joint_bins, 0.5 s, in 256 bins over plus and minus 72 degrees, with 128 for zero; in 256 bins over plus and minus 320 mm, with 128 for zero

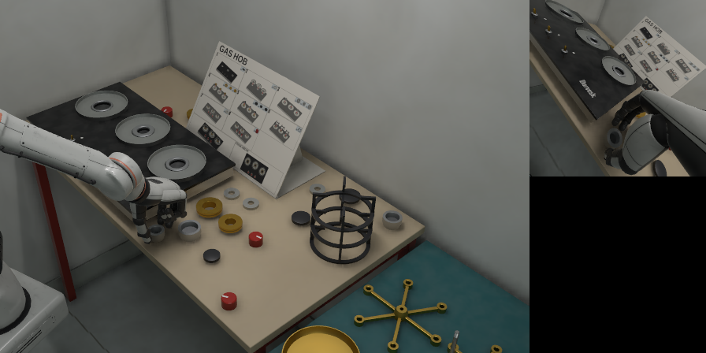R joints 44 -10 137 36 41 -91, 425 -200 34, -1 0 -100, 100 2 -1, 50, tips 21 31 177, 34 102 178, 9 102 178, -14 57 94, -31 56 84. Torso joints 367. Base. Camera -559 -1076 1187, 69 39 -61, 50 -87 0

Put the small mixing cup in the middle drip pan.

128 128 128 128 128 128 37 128 133 127 128 125 128 128 125 127 128 128 126 128 128 127 128 128 128 128
